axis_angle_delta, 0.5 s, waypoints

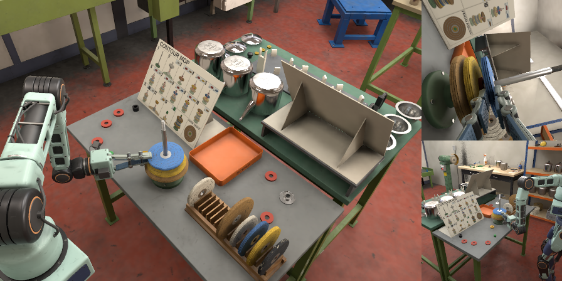R 495 135 117, 78 -63 0, 1 0 100, 11. Base. Camera -34 -514 1046, 57 40 -71, 61 -79 4

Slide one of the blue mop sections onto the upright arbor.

position: -1.9 1.6 0.3; rotation: 0.56 0.31 -0.77 0.9; gripper: 2.6
base: 0.0 0.0 0.0
